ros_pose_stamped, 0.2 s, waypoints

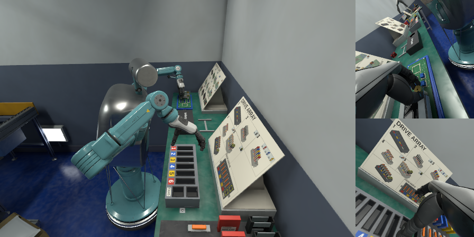R 339 -419 241, 0 0 -100, 94 -35 0, 96, tips 15 -12 123, 21 106 124, 4 106 125. L 477 483 64, 0 0 -100, -22 98 0, 15, tips 16 -31 124, 24 -61 126, 7 -61 125. Base. Camera 221 -966 701, 13 85 -52, 99 -17 -3
right_pose: {position: {x: 0.3391, y: -0.4194, z: 0.2408}, orientation: {x: 0.821, y: 0.571, z: 0.001, w: 0.001}}
right_gripper: {position: 0.0960}
right_thumb: {thumb_x: 0.0150, thumb_y: -0.0120, thumb_z: 0.1231}
right_index: {index_x: 0.0212, index_y: 0.1057, index_z: 0.1242}
right_middle: {middle_x: 0.0040, middle_y: 0.1063, middle_z: 0.1253}
left_pose: {position: {x: 0.4768, y: 0.4834, z: 0.0636}, orientation: {x: 0.109, y: -0.994, z: 0.002, w: 0.001}}
left_gripper: {position: 0.0149}
left_thumb: {thumb_x: 0.0158, thumb_y: -0.0312, thumb_z: 0.1244}
left_index: {index_x: 0.0237, index_y: -0.0610, index_z: 0.1255}
left_middle: {middle_x: 0.0066, middle_y: -0.0613, middle_z: 0.1254}
base: {forward: 0.0000, left: 0.0000, turn_left: 0.000}

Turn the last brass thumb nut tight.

right_pose: {position: {x: 0.3395, y: -0.4192, z: 0.2409}, orientation: {x: 0.821, y: 0.571, z: 0.001, w: 0.000}}
right_index: {index_x: 0.0212, index_y: 0.1056, index_z: 0.1243}
left_pose: {position: {x: 0.4766, y: 0.4834, z: 0.0640}, orientation: {x: 0.111, y: -0.994, z: 0.002, w: 0.001}}
left_gripper: {position: 0.0005}
left_thumb: {thumb_x: 0.0153, thumb_y: -0.0362, thumb_z: 0.1229}
left_index: {index_x: 0.0232, index_y: -0.0580, index_z: 0.1245}
left_middle: {middle_x: 0.0066, middle_y: -0.0592, middle_z: 0.1239}
base: {forward: -0.0001, left: 0.0003, turn_left: 0.000}
